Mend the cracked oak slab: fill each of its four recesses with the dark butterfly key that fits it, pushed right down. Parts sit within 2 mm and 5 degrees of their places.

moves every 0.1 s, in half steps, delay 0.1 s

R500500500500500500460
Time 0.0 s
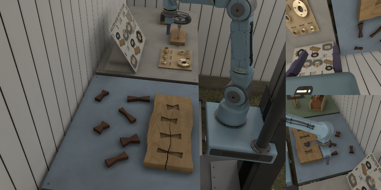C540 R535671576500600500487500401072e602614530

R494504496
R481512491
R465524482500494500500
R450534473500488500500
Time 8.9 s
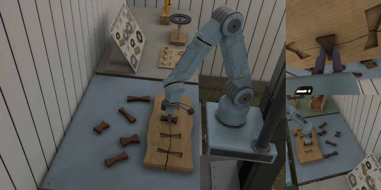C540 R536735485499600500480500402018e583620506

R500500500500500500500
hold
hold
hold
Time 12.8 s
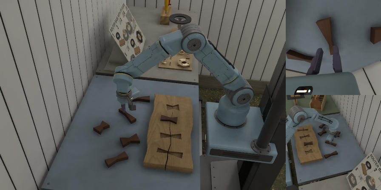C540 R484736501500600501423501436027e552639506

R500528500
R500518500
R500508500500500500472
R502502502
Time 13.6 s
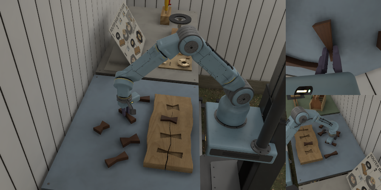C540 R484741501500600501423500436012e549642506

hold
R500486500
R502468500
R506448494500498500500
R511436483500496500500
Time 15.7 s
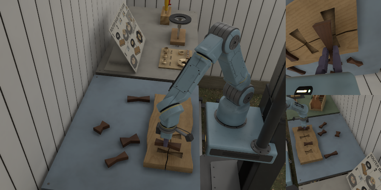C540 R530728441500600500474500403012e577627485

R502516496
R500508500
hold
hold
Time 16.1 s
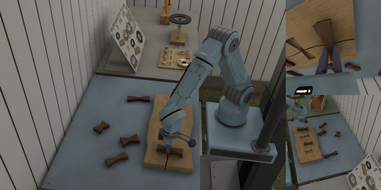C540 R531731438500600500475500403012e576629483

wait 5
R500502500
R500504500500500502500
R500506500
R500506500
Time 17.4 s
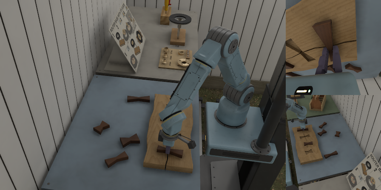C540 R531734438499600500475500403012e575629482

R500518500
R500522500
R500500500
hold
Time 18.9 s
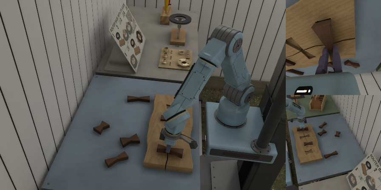C540 R531731438492600501475499403012e579628482

hold
hold
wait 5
R500502502500500502500
R500506502
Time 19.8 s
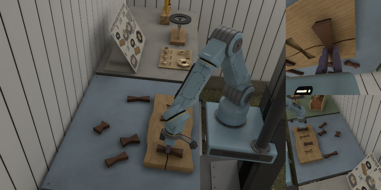C540 R531732438492600501475499403012e579628482

R500508500
R500510500
R500510500
R500512500
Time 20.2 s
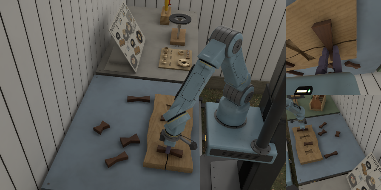C540 R531733438492600501475499403012e578628481

R500516500
R500518500
R500522502
R500524502
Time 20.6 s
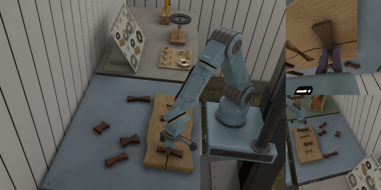C540 R531734438491600501475499403012e578629480

R500500500
R500496500
hold
hold
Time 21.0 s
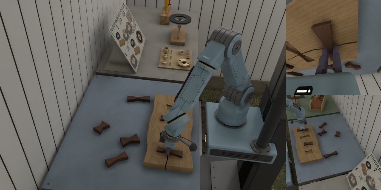C540 R531735438491600501475499403012e578629480

hold
hold
R500500500
hold
hold
hold
R500500500500500500510
R500500500500500500506
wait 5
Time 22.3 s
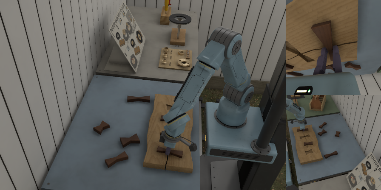C540 R531735438491600501475499403018e578629480

R502488500500500492500
R504476498497500484500
R506480508497500486500
R509494520
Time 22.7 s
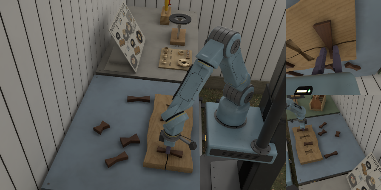C540 R531732438497600500475500403018e577629482

R509504516
R504510508
R500514502
R498516500
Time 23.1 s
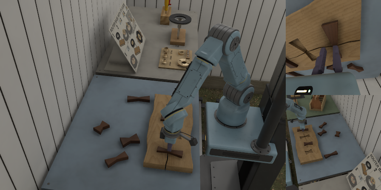C540 R533732441500600500475500403018e577628484

R498524500
R498530500
R498532502
R498536502
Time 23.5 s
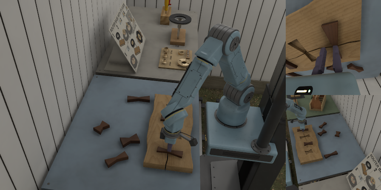C540 R533733441499600499475499403018e576628484

R498538502
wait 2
R498518502
R498500500
R492486500
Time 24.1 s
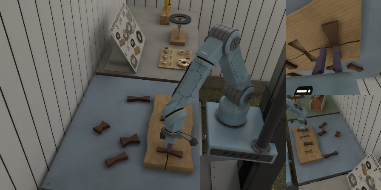C540 R533733441499600499475499403018e577628484

R482474497
R458472492500492500500
R437480489500482500510
R425492488500472500500
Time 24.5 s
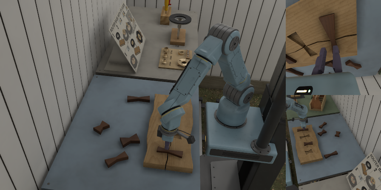C540 R528728440500600500478500403018e576628485

R425498486500464500500
R425502486500462500500
R425504486500464502500
R423504486500462502500
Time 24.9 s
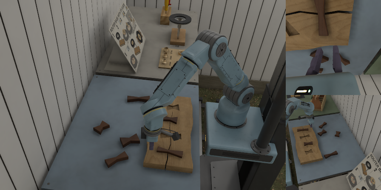C540 R514727438500600500499500400028e565635484

R425504486500462500500
R425504486498464500500
R427506486498464500500
R427512488500466502500
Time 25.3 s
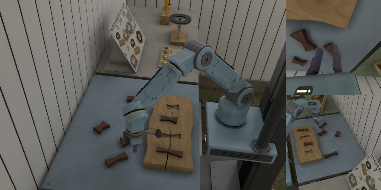C540 R495728434500600500530500405028e553645482

R433518488500470502500
R454524492500480500500
R474526495
R490518497
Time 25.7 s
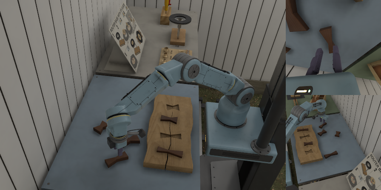C540 R481731432500600500550500414028e544658479

hold
hold
hold
hold
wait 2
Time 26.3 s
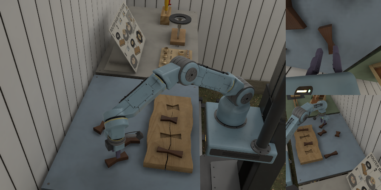C540 R480734432500600500551500414028e543660479

R500516500
R500530500
R500534500
R500528500
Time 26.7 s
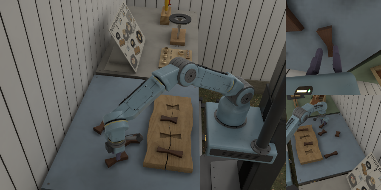C540 R480738432500600500551500414028e542661478

R500520500
R500510502500500500472
hold
R498500502
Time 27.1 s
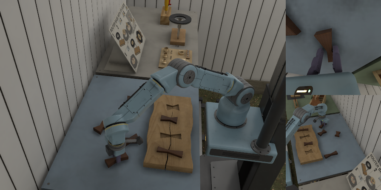C540 R480741432500600500551500414022e541662478

hold
hold
hold
R500486500
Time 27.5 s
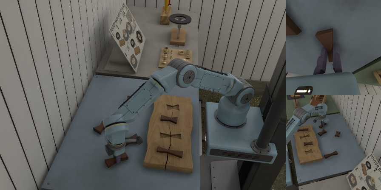C540 R480741432500600500551500414015e541662478

R500470500
R506450504
R516438507500502500500
R539438520500512500500
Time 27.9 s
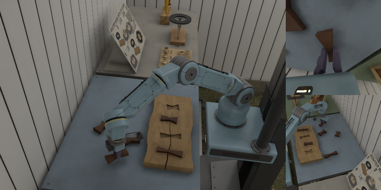C540 R481734433500600500550500414015e543659479

R560448531500520500500
R578470540500524500500
R586492543500526498500
R589502547500528498500
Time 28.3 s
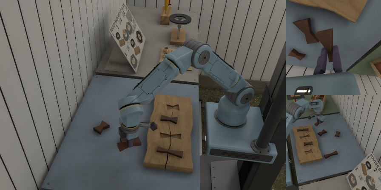C540 R493725439499600500539500408015e553644485

R589502547500528500500
R591500547502528500500
R591502545502528498500
R589502545500528498500
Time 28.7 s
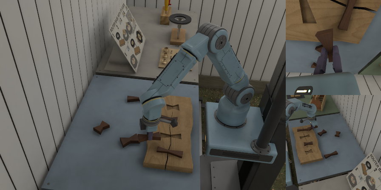C540 R515725450499600500515500401015e568631491

R587504545500526500500
R576512540500520500500
R560520531500514498500
R535526518502508498500
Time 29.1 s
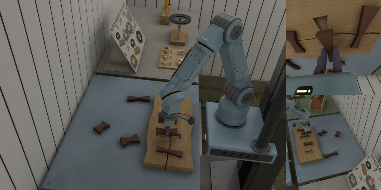C540 R533727459499600500498500400015e580622496

R514524507
R504518502500500500500
hold
R500502500
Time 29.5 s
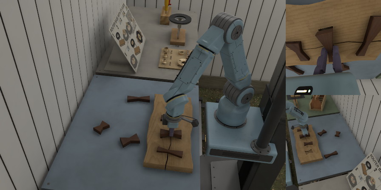C540 R536731461500600500495500400015e581622496

hold
hold
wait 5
R502504500
R502506500
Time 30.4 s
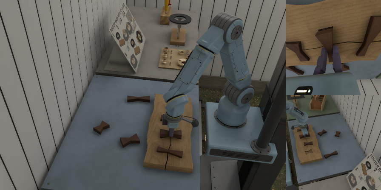C540 R536732461500600500496500400015e581622496

R502508500
R502510502
R500512500
R500512500
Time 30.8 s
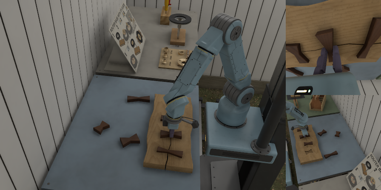C540 R536733461500600500496500400015e580623496

R500514500
R500516502
R500518502
R500518500
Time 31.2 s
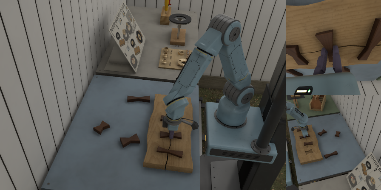C540 R536735461499600500496500400015e579623495

R500500500
hold
hold
hold
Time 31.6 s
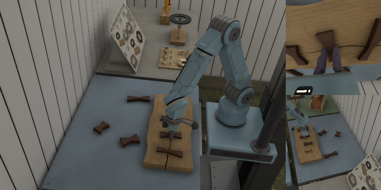C540 R536735461500600500496500400015e579624495

hold
hold
R500500500500500500523
hold
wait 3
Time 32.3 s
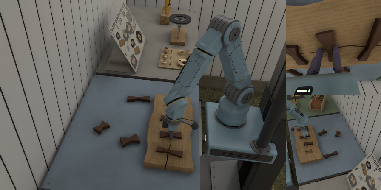C540 R536735461500600500496500400034e579623495

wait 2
R500498498
R500490498
R500476498
R486468503500498500500
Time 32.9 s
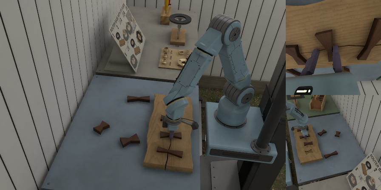C540 R536734460500600500496500400038e579623495

R460466508500494500500
R437470511500484500500
R423486516500474500500
R413498519500468500500
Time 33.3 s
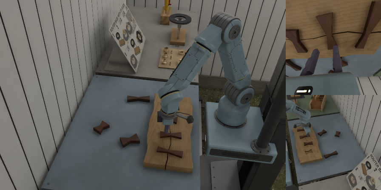C540 R528727462500600500502500400038e579623498

R409502519500464500500
R413502517500464500500
R413502517500464502500
R413502519500464502500
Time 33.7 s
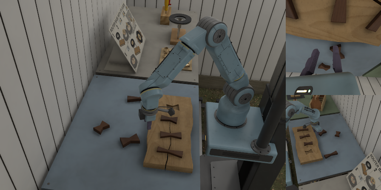C540 R509727466500600500528500404038e567629500

R413502519500464500500
R411502519500464500500
R411502519500464500500
R413502519500464500500
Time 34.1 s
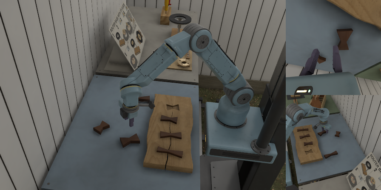C540 R490727470500600500553500415038e554638503

R413504517498464502500
R415508517498468502500
R421514516500474500500
R437522513500482500500
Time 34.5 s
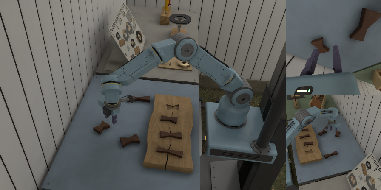C540 R471728475500600500573500432038e542650505

R462526508500490502500
R484522503
R494512500
R498504500
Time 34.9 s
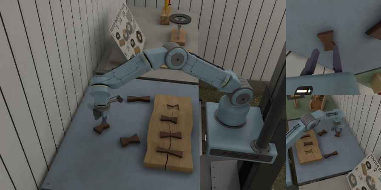C540 R461733477500600500579500439038e535659504

hold
hold
hold
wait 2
R500514500
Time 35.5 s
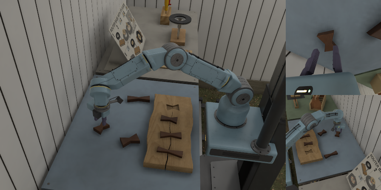C540 R461734477499600500579501439038e535660504

R500528500
R500534500
R502530500
R500520500
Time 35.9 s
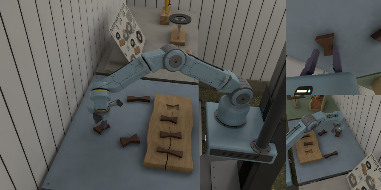C540 R461739477499600500579501439038e534661504

R500508500500500500461
hold
R498500500
hold
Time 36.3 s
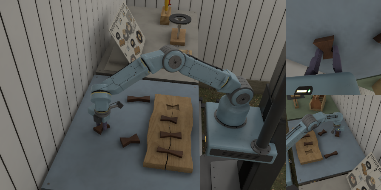C540 R461741477499600500579501439027e533662504

hold
hold
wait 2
R500486500
R500468500
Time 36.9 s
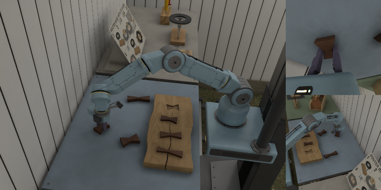C540 R461741477499600500579501439026e533663504

R506448504500502500500
R516438507500504500500
R541438516500512498500
R567450524500520498500
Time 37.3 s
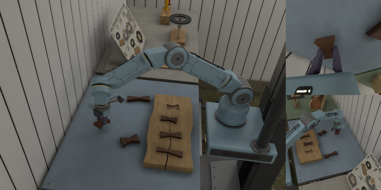C540 R462731477499600500578501438026e536657505

R584472532500526500500
R594490537500530500500
R594500537500532498500
R594502535500532498500
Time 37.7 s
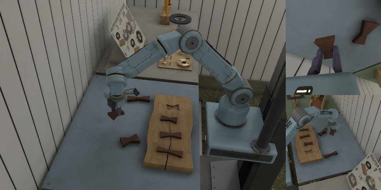C540 R477724483499600500567500426026e550640510

R596500535500532500500
R598500537502534500500
R596500537502534498500
R596502537500532498500
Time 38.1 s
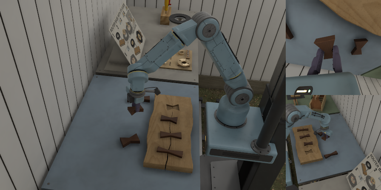C540 R501724492499600500544501410026e566628513

R596502537500532500500
R596500537500532500500
R594500535500530498500
R592504535500530498500
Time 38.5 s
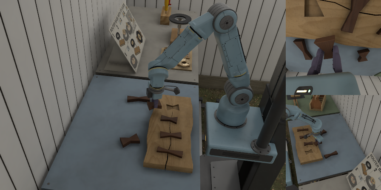C540 R522725499499600500520500402026e582620515

R580512530500522500500
R563520523500512500500
R539526516502506498500
R516526507
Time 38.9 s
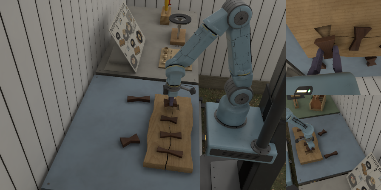C540 R540727506499600500504500400026e594616516

R504518502500500500500
hold
hold
hold
